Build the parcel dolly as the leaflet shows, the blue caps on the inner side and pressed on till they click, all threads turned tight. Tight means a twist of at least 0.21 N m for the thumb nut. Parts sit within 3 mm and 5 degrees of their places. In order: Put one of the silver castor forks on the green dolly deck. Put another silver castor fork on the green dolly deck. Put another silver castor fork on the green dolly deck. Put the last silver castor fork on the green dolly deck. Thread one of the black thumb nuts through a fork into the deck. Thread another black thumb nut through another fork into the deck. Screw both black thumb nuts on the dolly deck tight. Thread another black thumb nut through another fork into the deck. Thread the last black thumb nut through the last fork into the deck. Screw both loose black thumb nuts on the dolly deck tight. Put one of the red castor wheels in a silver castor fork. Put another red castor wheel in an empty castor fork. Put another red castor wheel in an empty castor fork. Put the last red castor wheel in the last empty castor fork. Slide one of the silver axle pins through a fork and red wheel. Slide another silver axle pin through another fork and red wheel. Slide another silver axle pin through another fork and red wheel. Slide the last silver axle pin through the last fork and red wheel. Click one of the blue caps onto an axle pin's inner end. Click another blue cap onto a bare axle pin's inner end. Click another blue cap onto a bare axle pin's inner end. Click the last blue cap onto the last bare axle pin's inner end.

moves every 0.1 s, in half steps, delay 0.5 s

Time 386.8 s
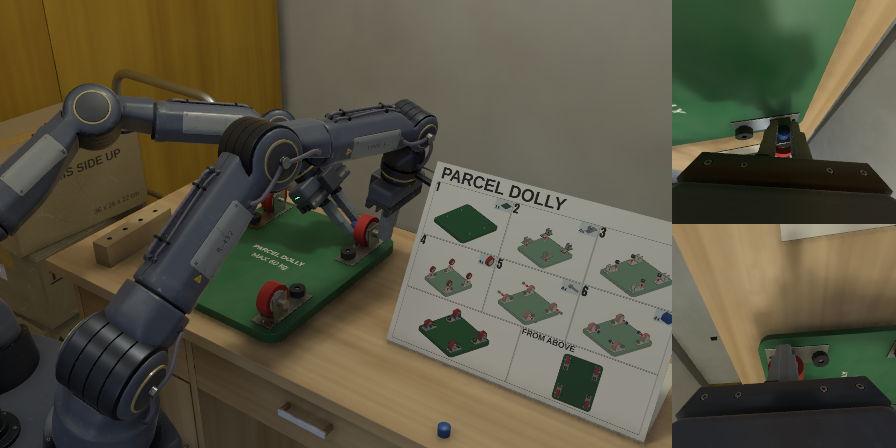C530 R520688560484598512441500420000e472618500 L507689570560578481558474577017e396630565

R476498517 L515498484500500497500
hold
R479498514503498505500 L511500486
R484498510 L506500489
R491500505 L501500496
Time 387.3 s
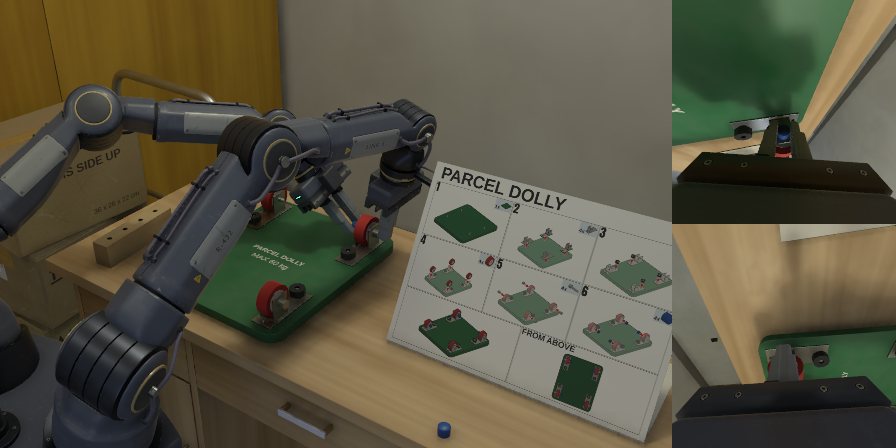C530 R520688560485598511440500420000e471618501 L507689570559579482558475577017e397630564

R493498502 L497500497
R497498500 L494500501
R498496499
L494498501
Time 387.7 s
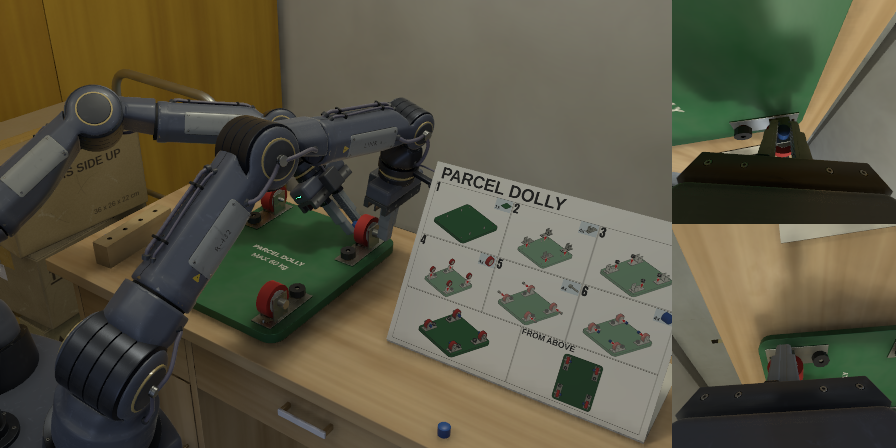C530 R520688560486598511440500420000e471618501 L507689570559579483558474577017e396630564

hold
hold
L496498499500500500513
L498498499
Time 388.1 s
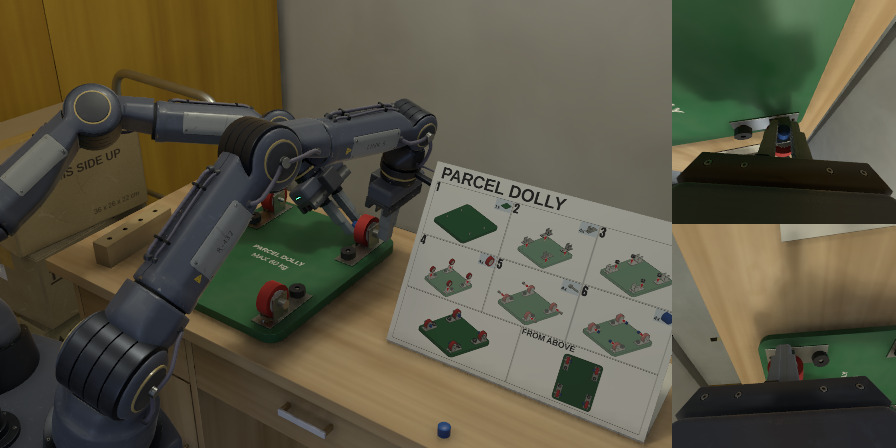C530 R520688560484598512441500420000e472618500 L507689570560578482557474578017e396630565

hold
hold
hold
hold
hold
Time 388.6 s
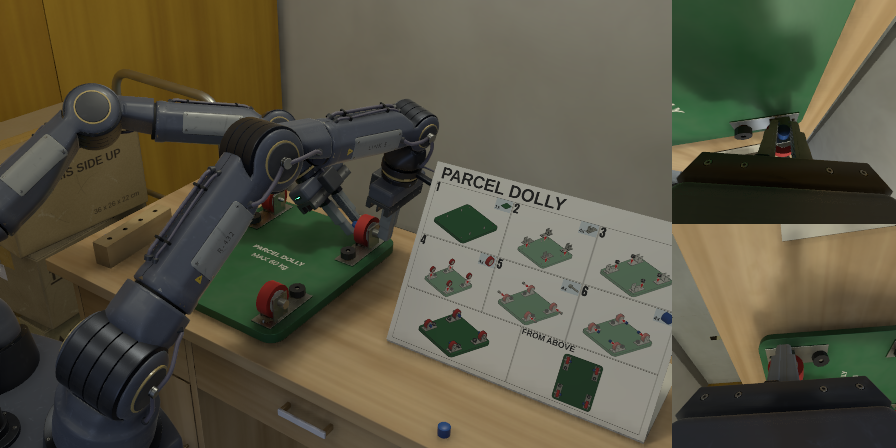C530 R520688560483598512441500420000e472618500 L507689570560578482557474578017e396630565

R500494497 L496492499
R504488495 L494480501
R508482491 L485462503497498500500
R509478489 L472450506493494502508
R508478491 L450446511482486506500
R508484493 L428450514471476510500
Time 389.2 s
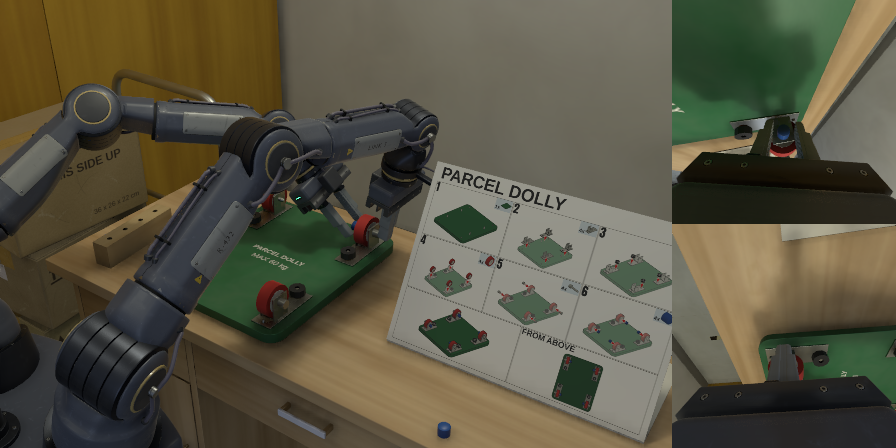C530 R520688560483598512441500420000e472618500 L507689570560578482557474578030e396629565

R503492497 L407462517458464517500
R498496499 L395474513447458521500
L386480514442452525500
L389482511445454527500
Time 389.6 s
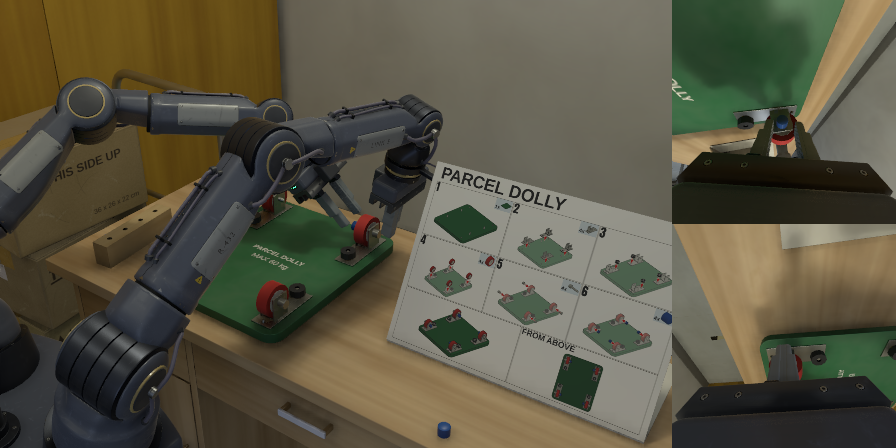C530 R522684558483598512441500420000e473618499 L503681571560578481555477580030e391624565

L386484511444452532500
L386486511444454535500
L383488511443452536500
L386490508446454539500
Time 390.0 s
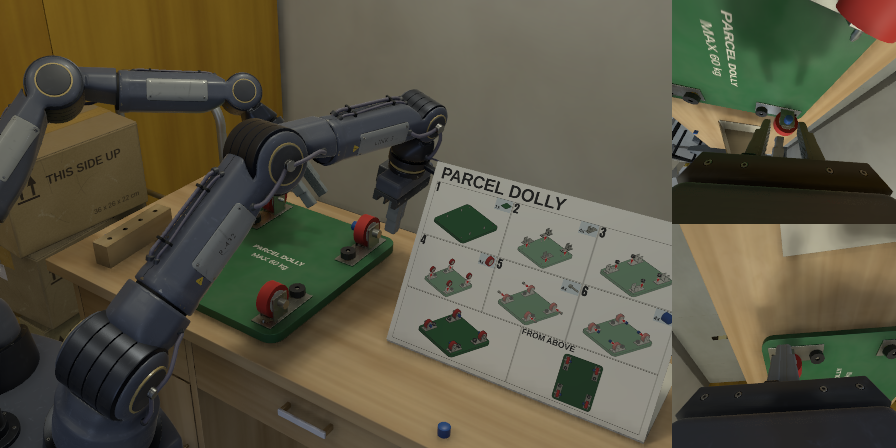C530 R522683558483598512441500419000e474618499 L484674574556578472533511594038e374616569

L383492509446454541500
L386494508448456543500
L387498507451456545500
L387500507452458546500
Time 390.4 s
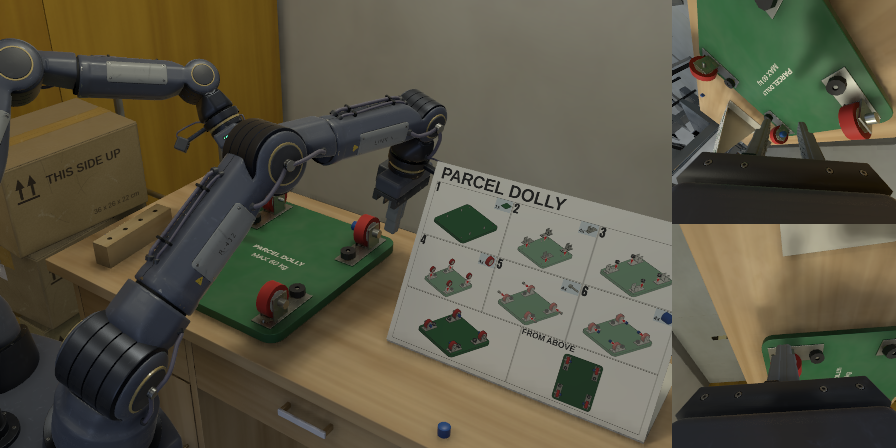C530 R522683558483598512441500420000e474618499 L461671577551576460494550586038e359609569

L385504505453458549500
L385510505453458552500
L389520504455460553500
L388528502455460556500
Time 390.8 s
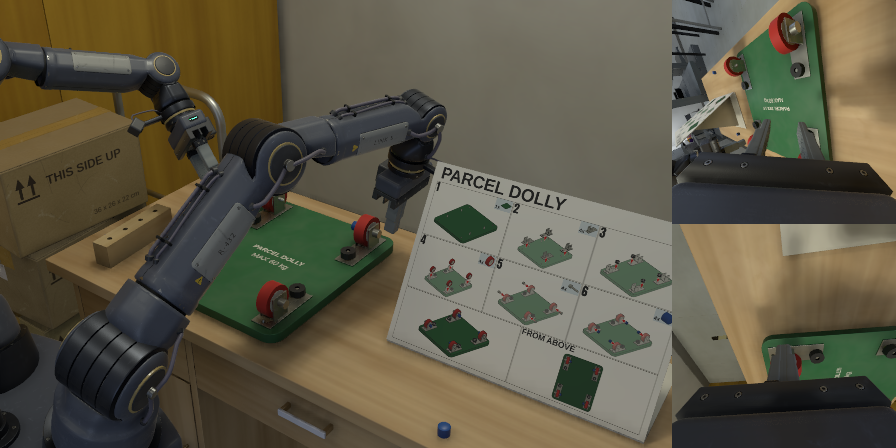C530 R522683558483598512441500420000e474618499 L438670579545572448452569554038e348605566

L393542502458462559500
L409552499463466555500
L424566495467470551500
L445566495475476541500
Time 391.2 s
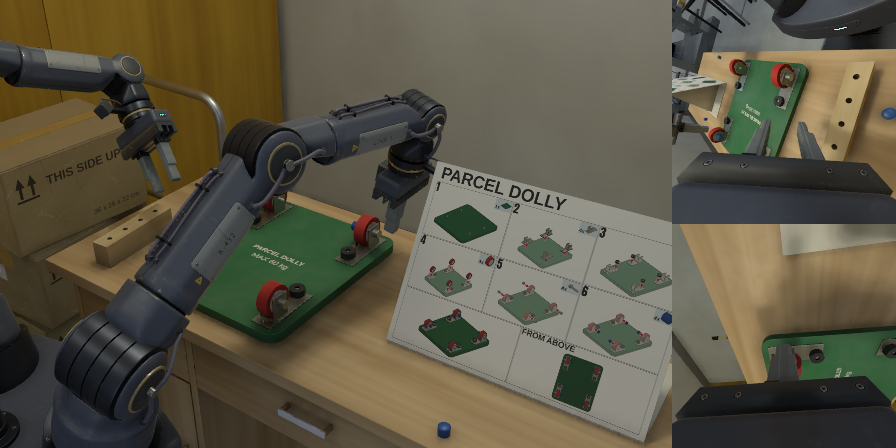C530 R522683558483598512441500420000e474618499 L415671580538568437419558513038e341603564

L468552495483486527500
L483534496492494517500e502520520
L493516497498498506500
L497506497
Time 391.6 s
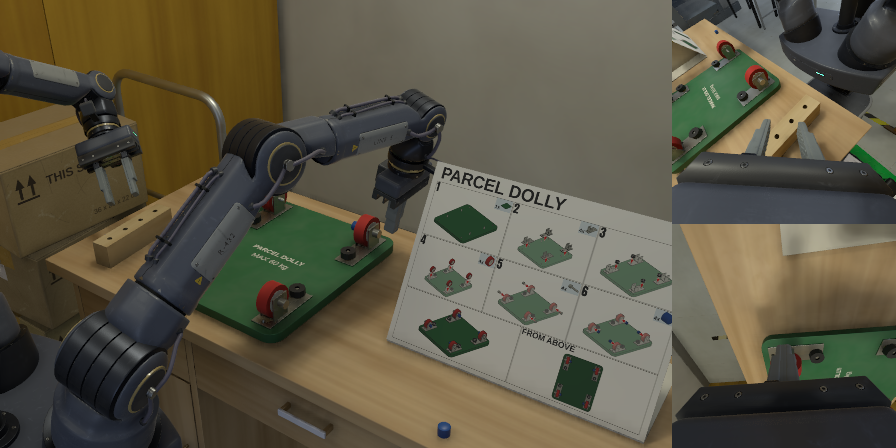C530 R522683558483598512441500420000e474618499 L395680580531562428405520477038e340605567

hold
hold
hold
hold
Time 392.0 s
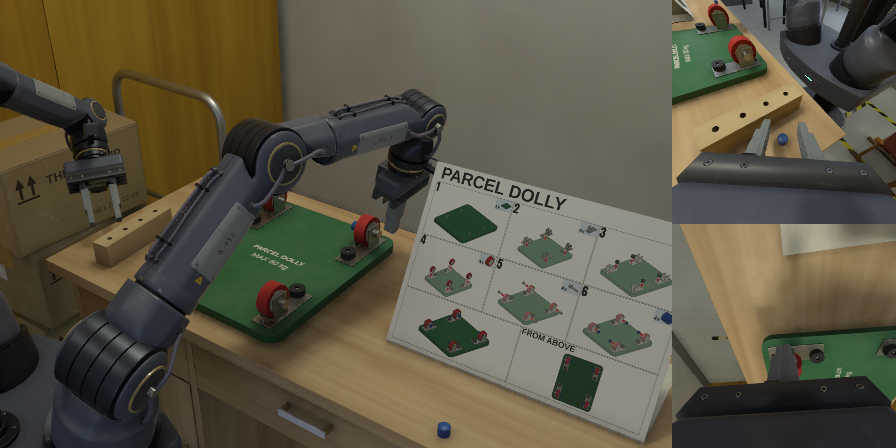C530 R522683558483598512441500420000e474618499 L388690580527559424406500467038e340609570

R500500497 L501498498
hold
L501498498
hold
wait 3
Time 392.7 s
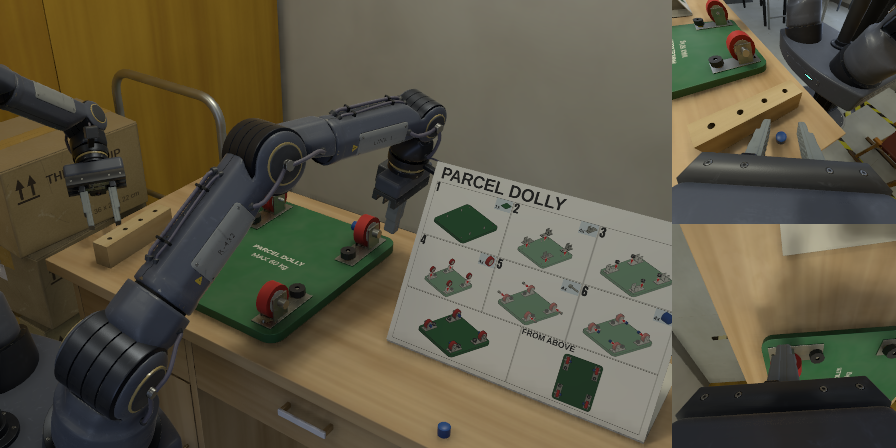C530 R522683558483598512441500420000e474618499 L389691580527559424406500467038e340609570

hold
L501502498
R500498497 L501508498
L501516498
L498522499
L500524497
L500524497
L501518498
L500512500
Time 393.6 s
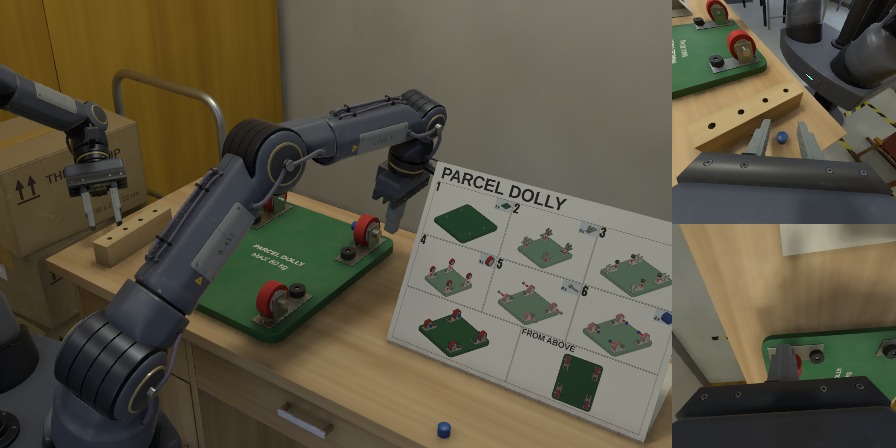C530 R522683558483598512441500420000e474618499 L389692580527559424406500467038e341610571

hold
hold
L500498497500500500462
hold
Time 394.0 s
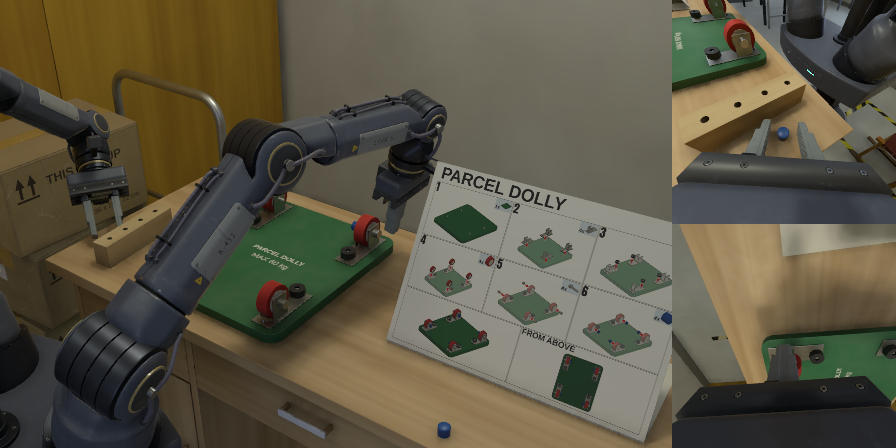C530 R522683558483598512441500420000e474618499 L389697580527559424406500467038e341612573

hold
hold
hold
hold
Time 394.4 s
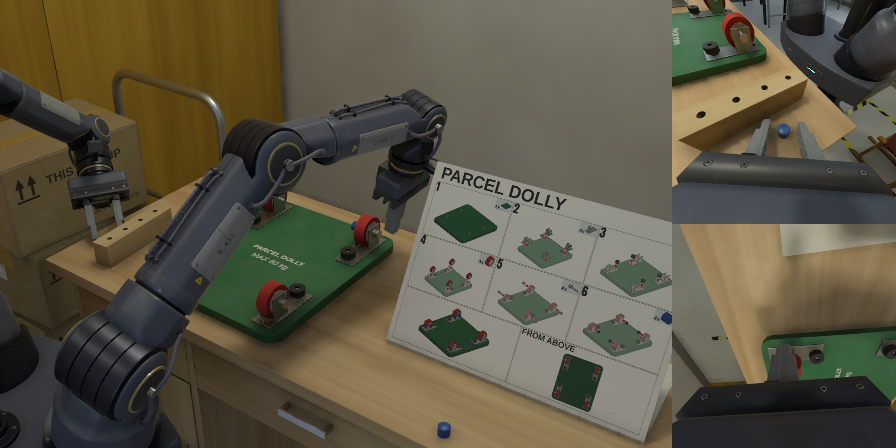C530 R522683558483598512441500420000e474618499 L389698580527559424406500467038e342613574

hold
hold
R494492501 L498490499
R490484502 L500478497501500498500
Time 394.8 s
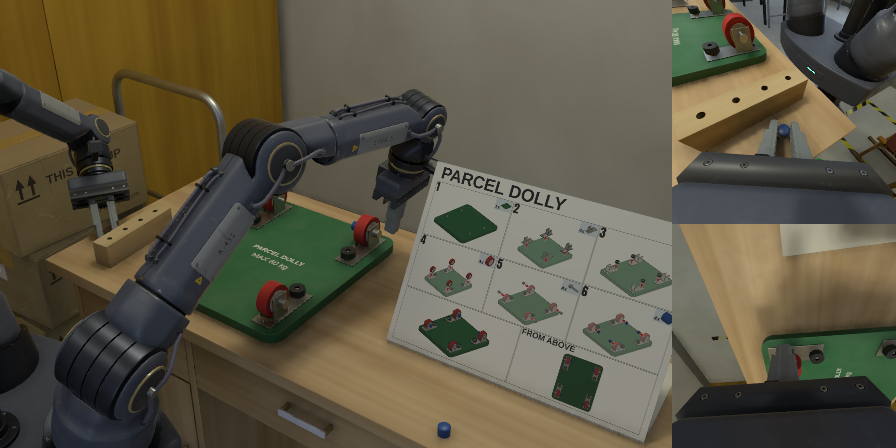C530 R522683558483598512441500420000e474618499 L389698580527559424406500467017e342613573

R478474502 L506458489506506492500
R467468499 L513442480512512482500
R457468493 L526430467519522467500
R450472486 L539430454525530456500
R451478478 L551442446530536450500
R451484471 L560450438535542444500
R452490464e464456468 L568462434538544443500
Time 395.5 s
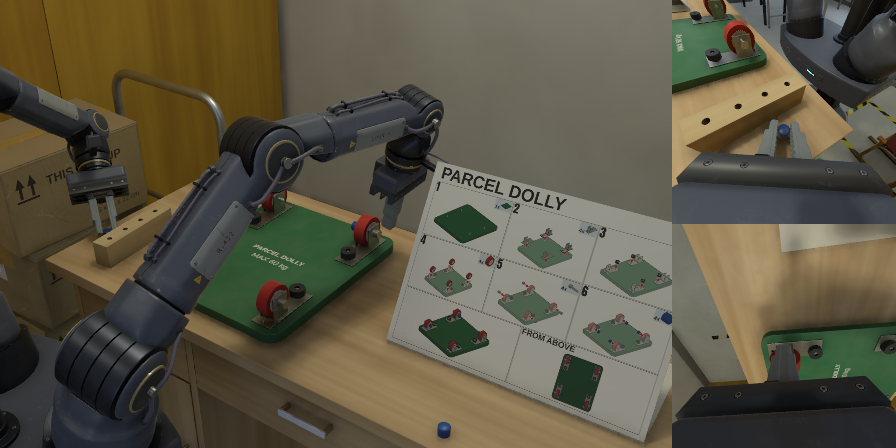C530 R519680559483598512441500419000e471615498 L390692579527560425405505469017e340608569

R456492459 L570470435538544446500
R454492452 L575476435540546447500
R454494445 L574482436539546449500
R452498436 L577488436540546450500
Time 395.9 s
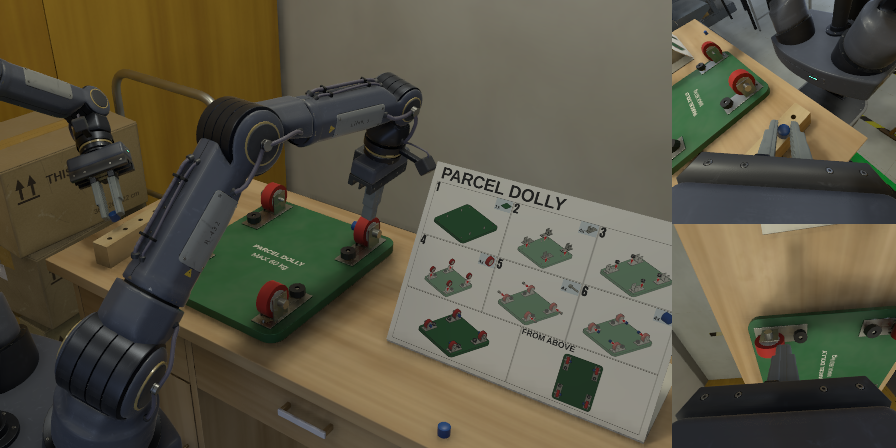C530 R510675556483598512441500420000e464605492 L399679569531564430408539495017e336600559

R451502427 L579492437542548451500
R449504413 L580496436543548453500
R454508404 L579500437544548455500
R457514394500502500500e480476404 L580504439545550457500
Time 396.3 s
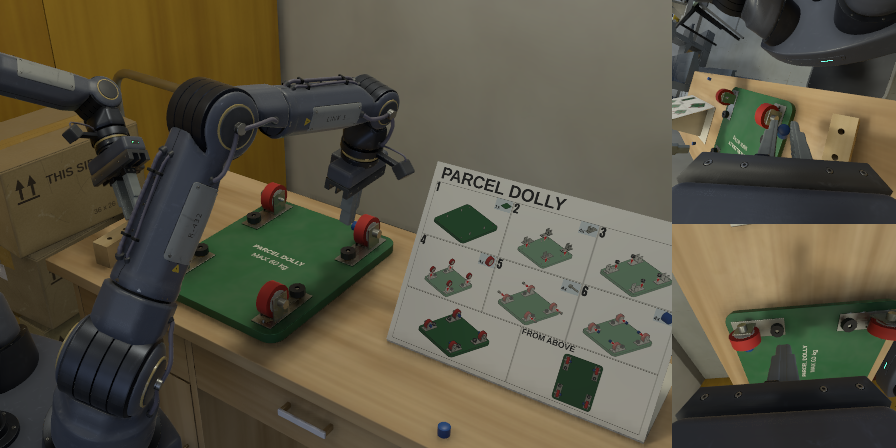C530 R500673547483598513441500420000e457596482 L414674556535570438434566537017e336596553

R465520390 L582508440545552459500
R475526397 L582512440545554459500
R485530416 L580518441546554462500
R492526443 L579526446546552465500
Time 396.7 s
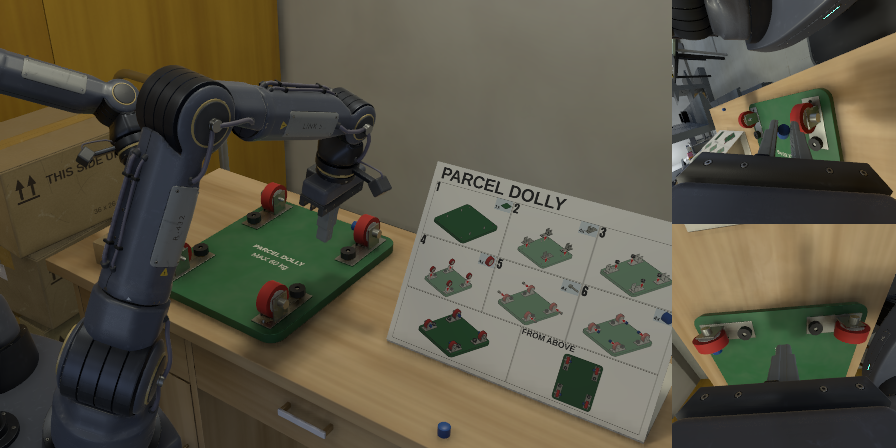C530 R490674531483598513441500420000e452589465 L430673543540574446476565572017e340595553

R496518466 L576532450543548468500
R500508484 L561540459536538475500
L545546469525526482500
L527544483515514491500
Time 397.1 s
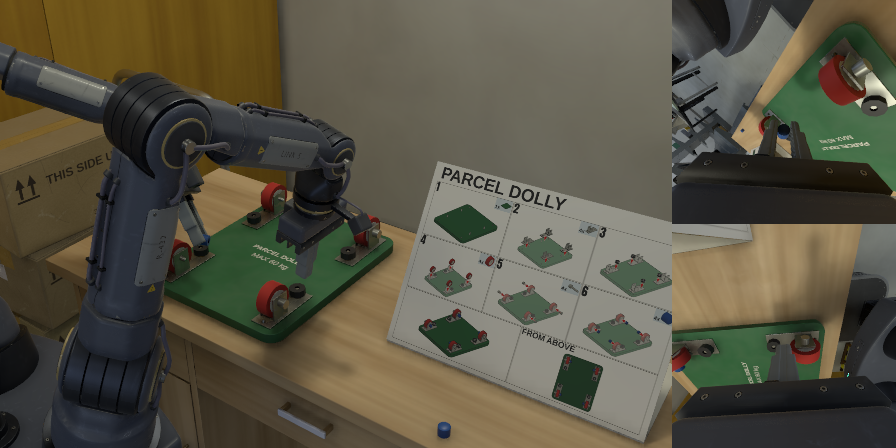C530 R484679510484598514440501420000e450586446 L447675531543578455524538589017e352598556

L512536494505506497500
L503524500
L499516502
L497506500
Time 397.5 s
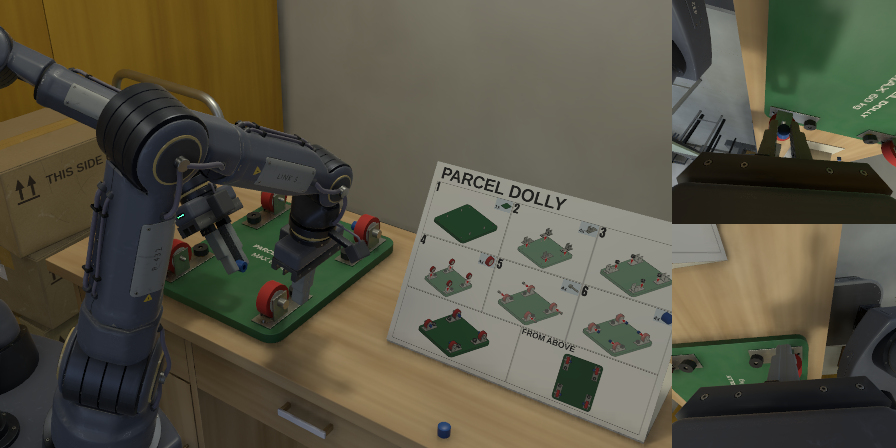C530 R484683504483598513440500420000e450587444 L461682521546581463556505582017e366601556

hold
hold
hold
hold
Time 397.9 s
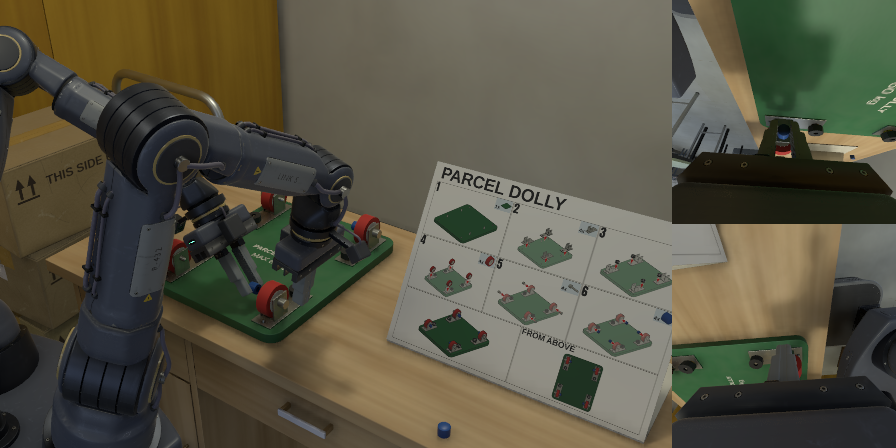C530 R484683504483598513440500420000e450587444 L464689519547581464560500580017e370603557

hold
R497498500 L497500500
hold
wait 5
R496506502 L498498499501500498500
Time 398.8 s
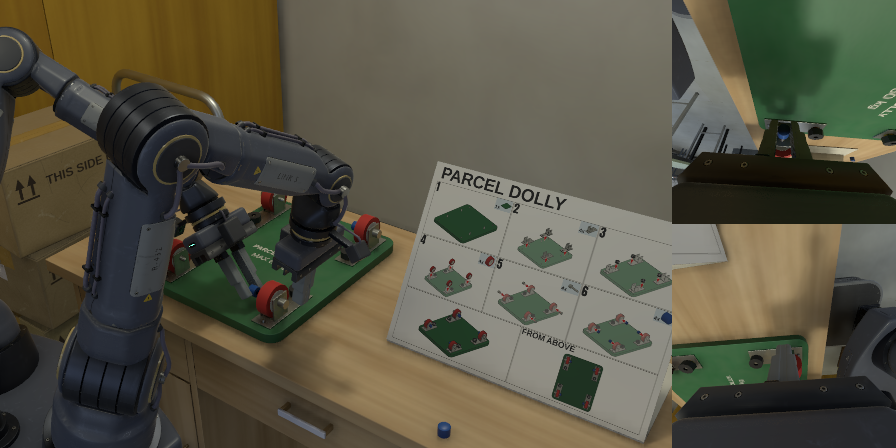C530 R484682504483598513440500420000e450587444 L464689519547581464560501580017e370603557

R495514503
R491522505
R487526507 L498498499
R484520510 L500498497
R483510512 L504498495
R485500509 L509498492
R488498506 L510498490
L510498490
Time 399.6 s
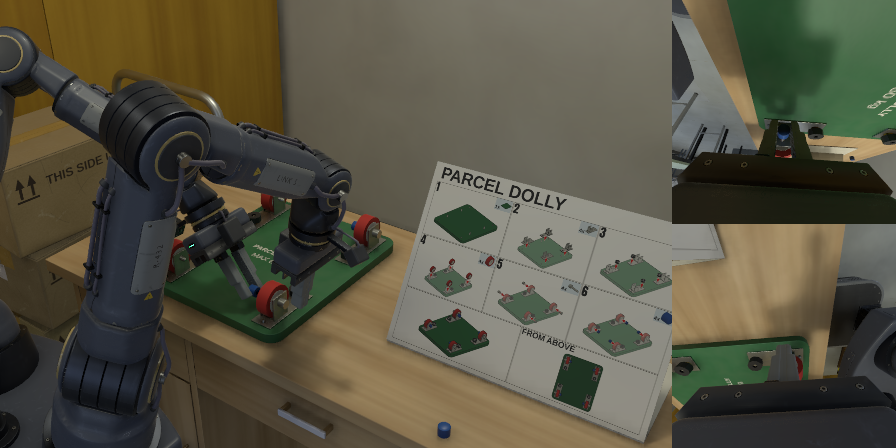C530 R483686505483598513440500420000e450587447 L464689519547581465560500580017e370603557

R493498502 L506498492
L504500495
hold
hold
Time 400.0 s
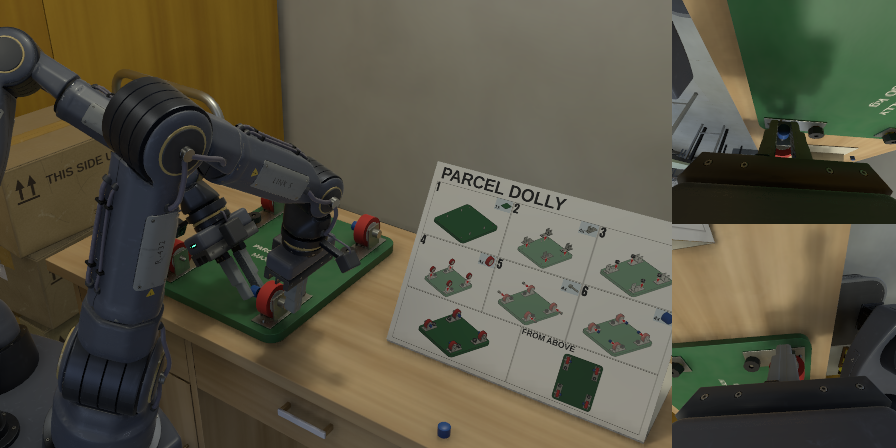C530 R480688507483598513440500420000e450587448 L465689518547581465560500580017e372603556

hold
hold
R492498504 L500498497
R489498507 L504498495
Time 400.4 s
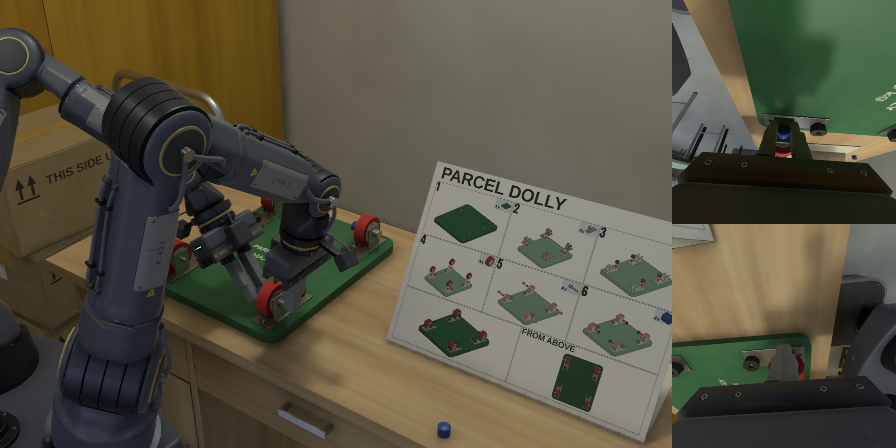C530 R480688507484598513440500420000e450587448 L467689517547581465560500580017e373603556

R485498509 L506500492
R481498511500498503500 L510498490
R479498514 L514498488
R477498515 L516498487
hold
R477498512 L512500489
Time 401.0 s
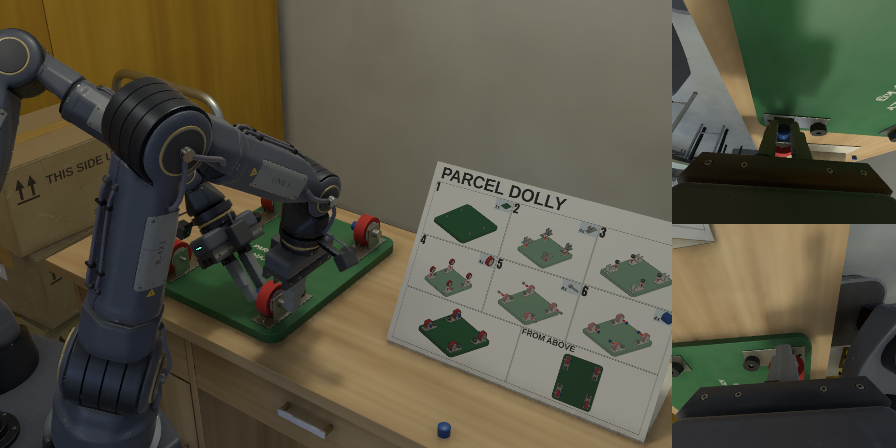C530 R480688507484598512439500420000e450586448 L467689517547581465560500580017e374603556

R484498507 L506500492
R489498504 L503500497
R494498501 L497500500
R498498499 L496500502
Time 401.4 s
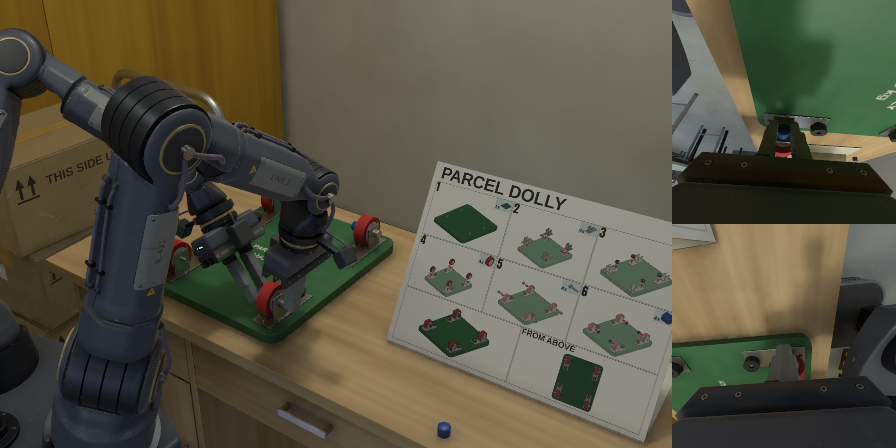C530 R480688507486598511440500420000e450586449 L467689517546582465560500580017e374603555

L493500502
hold
hold
L496500502500500500513
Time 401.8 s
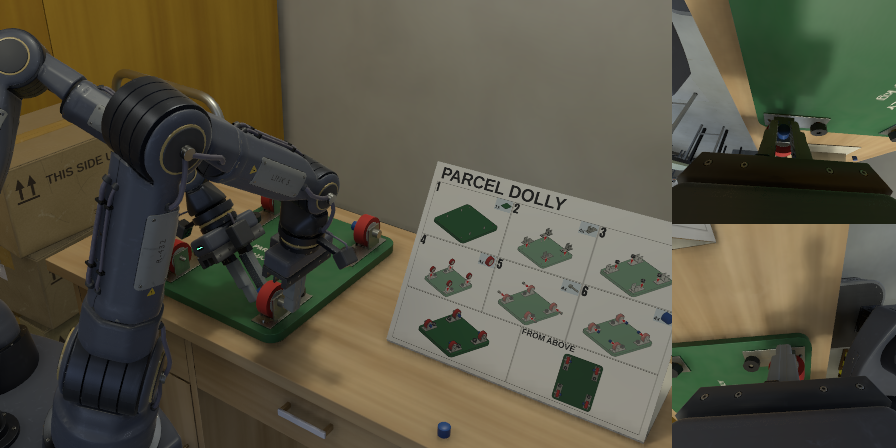C530 R480688507485598511440500420000e450587449 L467689517547581465560500580017e374603556

L497500500
hold
hold
L498498499
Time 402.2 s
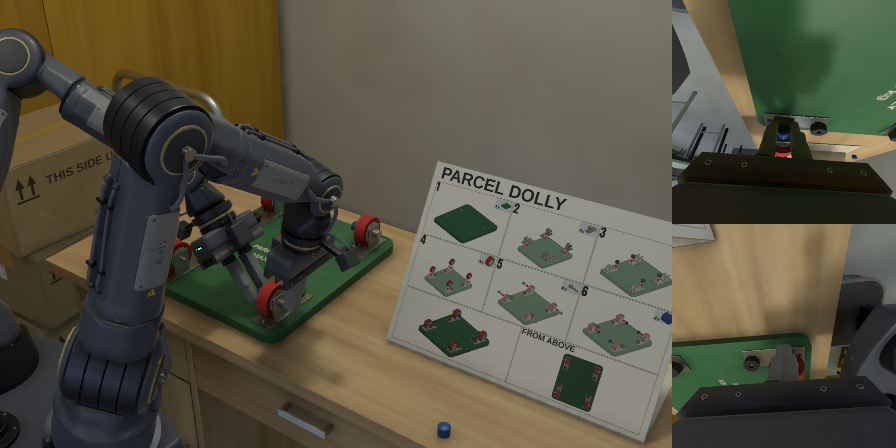C530 R480688507483598512440500420000e451587449 L467689517548581465560500580017e373603556

hold
hold
hold
hold
hold
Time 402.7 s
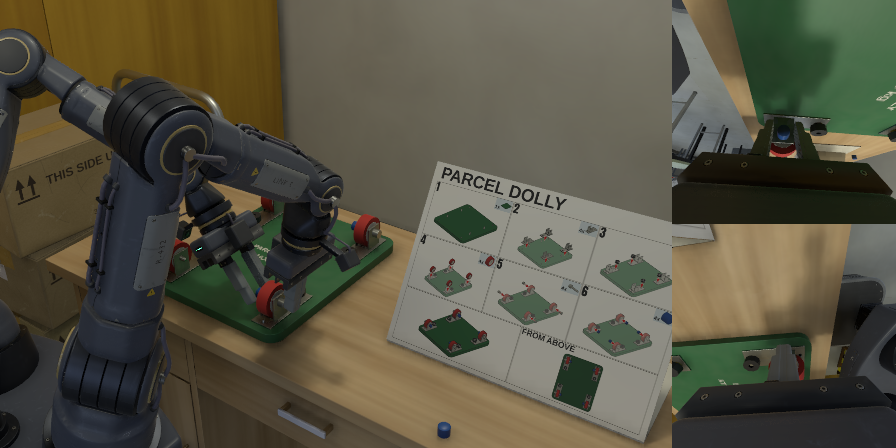C530 R480688507483598512440500420000e451587449 L467689517547581465560500580030e374603556

R501492496 L497492500
R505486491498500499538 L496484502
R513476477497502497500 L493472502
R523470459494502495500 L493466502
R532474431484506487500 L495468503
R541486410473508479500 L496478502
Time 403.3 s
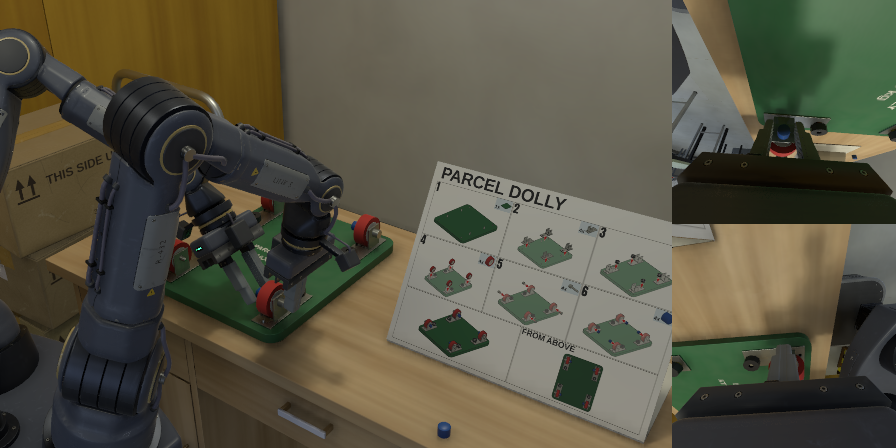C530 R480688507483598512440500420000e451587448 L467689517547581465560500580030e373603556

R551502398460512470500 L497488500
R562512391452514461500
R569516391450516457500
R575518394449516454500e500494548
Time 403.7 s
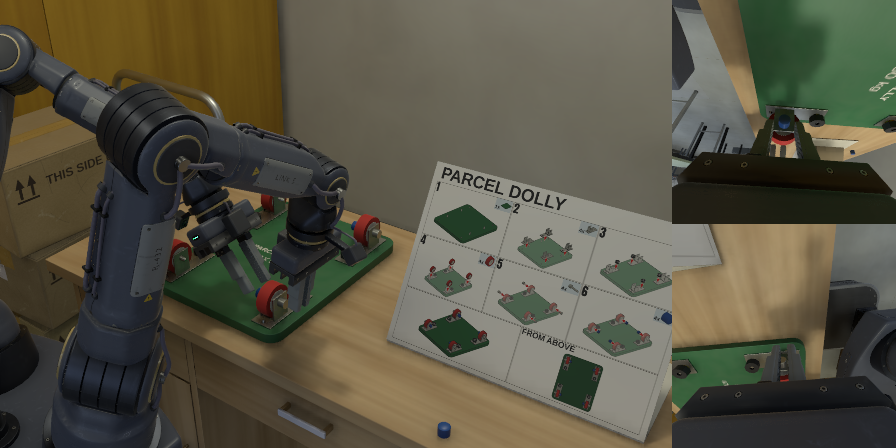C530 R485683499487599507439498421023e450587441 L466683517548581465560500580030e370601555

R583516397449516451500e502494581
R588512406450514450500
R592510417456512452500
R596508428461510456500
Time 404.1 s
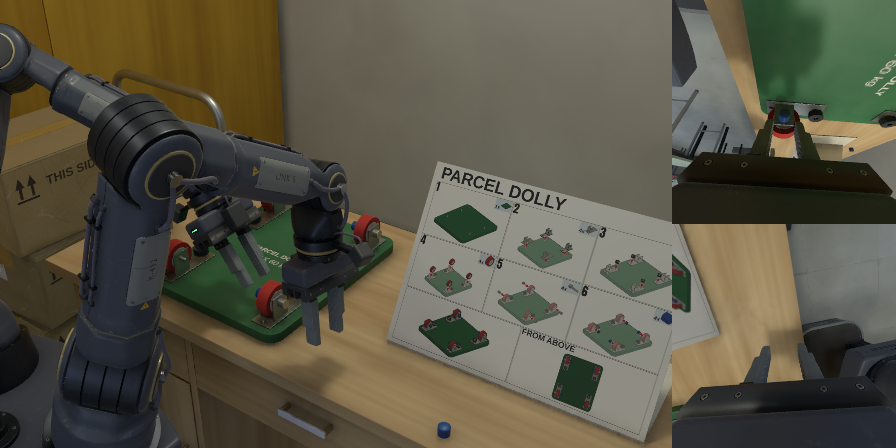C530 R497685477511597478430491429038e449587438 L466681518547581465560500580030e369601555

R594510444472506465500
R580510461482502478500
R556510475490500487500
R533510488
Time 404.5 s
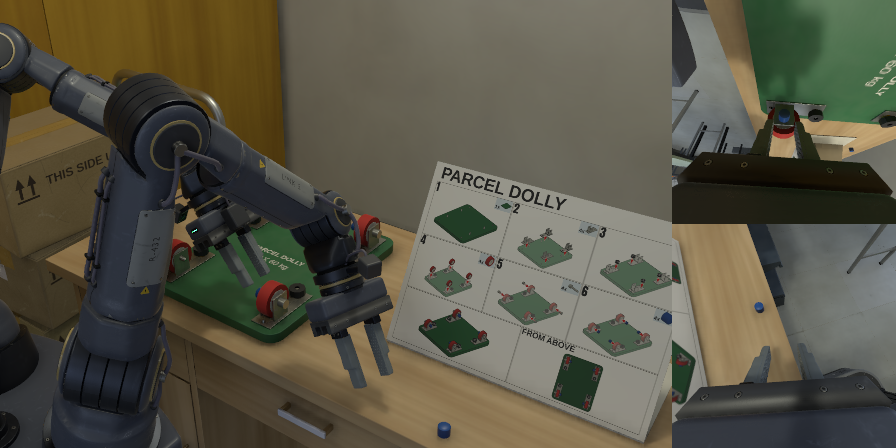C530 R515688458535576445420494440038e451587457 L466681518547581465560500580030e369601555

R515506497
R504502498500500500500
R499498502 L497498500
hold
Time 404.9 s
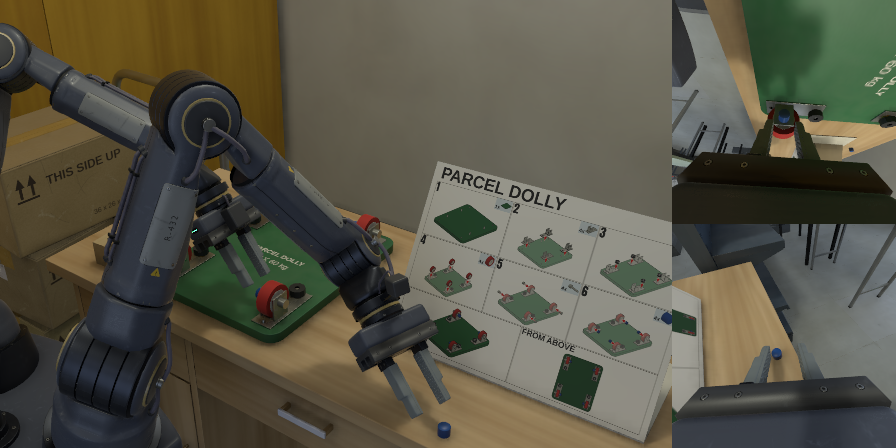C530 R532690449545559434418499443038e458594476 L466681518547581465560500580030e369600555

hold
hold
hold
hold
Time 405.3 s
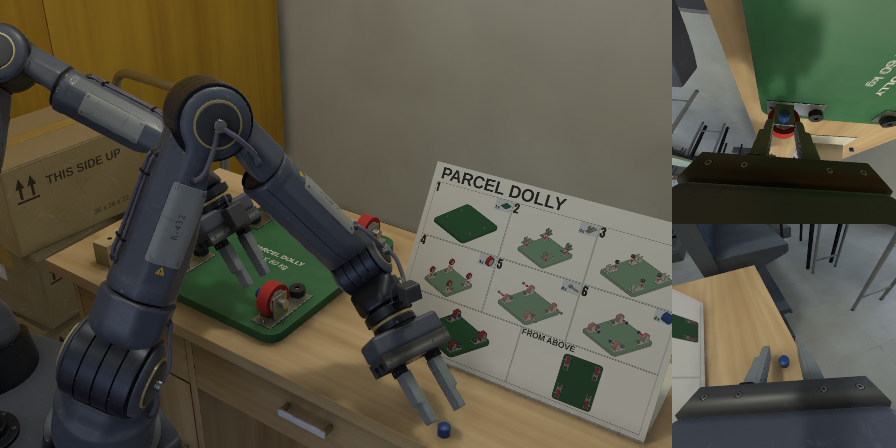C530 R534691449546559433418500443038e459595477 L466681517547581465560500580030e369601555

R498502499
R498506499
R500514500
R500520500
R501524498
R500524497
R500518500
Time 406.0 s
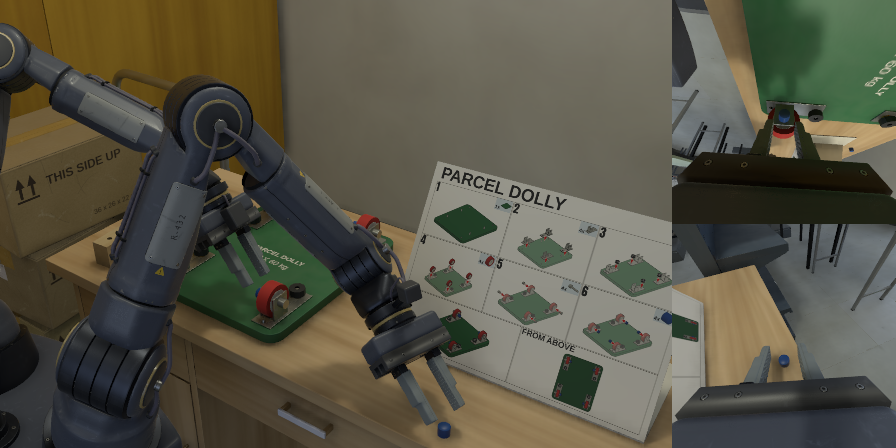C530 R534691449546559433418500443038e459595478 L466681518547581465560500580030e369600555

R498510499
hold
R497500500
hold
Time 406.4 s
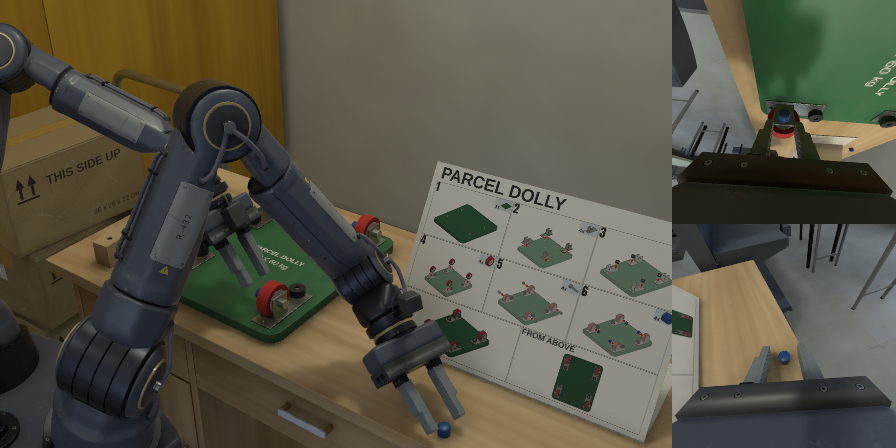C530 R534696449546559433418500443038e462598482 L466681518547581465560500580030e369600555

R499498502500500500462
hold
R498498499
hold
hold
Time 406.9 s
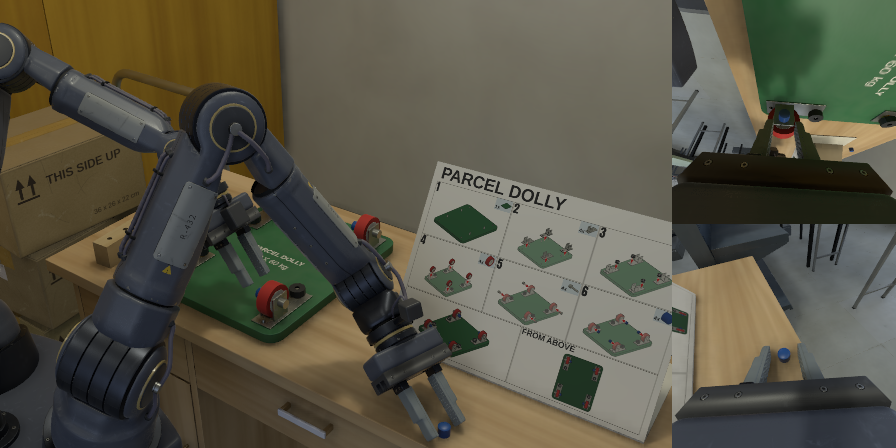C530 R534698449546559433418500443038e463599483 L466681518547581465560500580030e369600555

hold
hold
hold
hold
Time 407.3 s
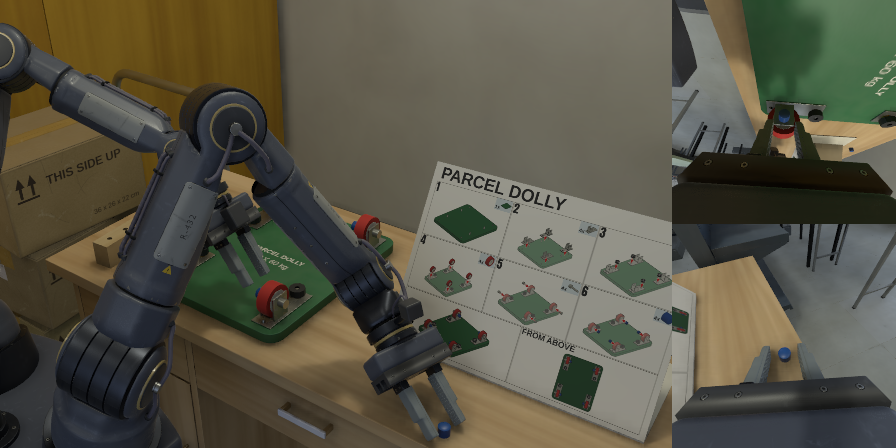C530 R534698449546559433418500443024e463599483 L466681518547581465560500580030e369600555

hold
R497490500 L497494510499496502500
R495482506 L496490525495490503470
R484472523503500503500 L491488552487480507500
R473466543507500508500 L489488578479468514500
R458470571513500518500 L487490602471454517500
R446480595518500525500 L486496617465446521500
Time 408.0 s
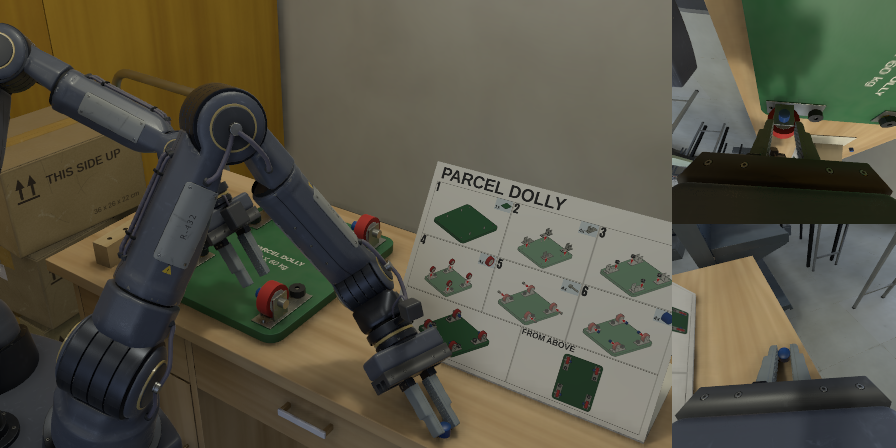C530 R534698449546559433418500443017e462599483 L466681518547581465559500581030e369600555

R438490612522498530500 L485500627461442523500
R435498619525498533500 L484500628460442524500
R435502622528496535500 L484500626460442524500
R437502624529496534500 L485502624461444523500
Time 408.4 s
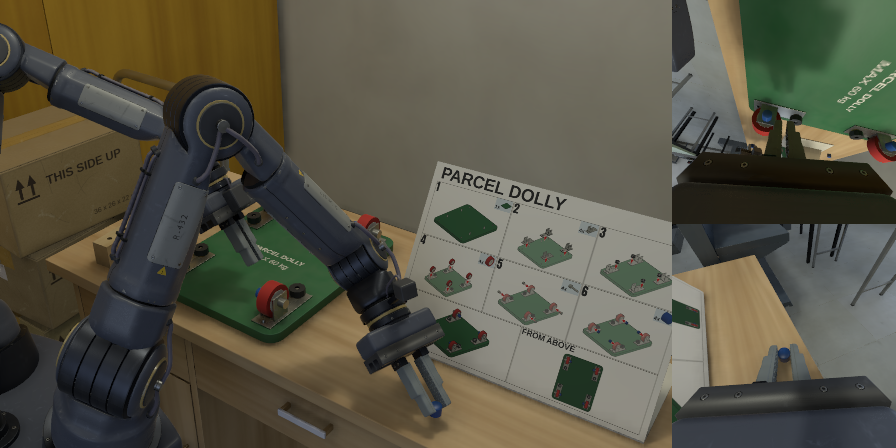C530 R529692457542565437418497443017e458594476 L464679533548580464540517590000e364602559

R438500625529496534500e504508514 L485502624461444523500
R440498626529496534500e508510522 L487502625460444524500
R442498630532496533500e514514524 L485502627463448524500
R444496630533496532500e518516525 L488506624467454519500
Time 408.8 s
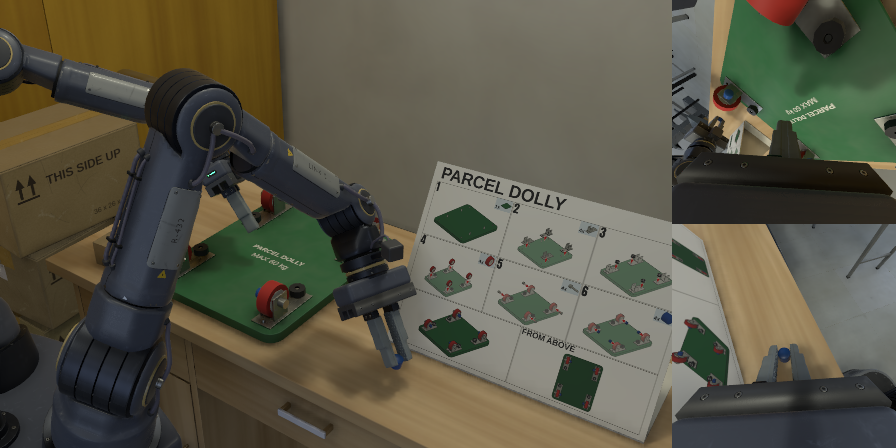C530 R517691482527582450421489440017e456592472 L461679560550578462496546589000e360605565

R446494628533494532500e520520529 L488512611476466514500
R447490630532494531500 L489516591484478510500
R447488630535496530500 L491514562491488505500
R450488632536496529500 L496512537
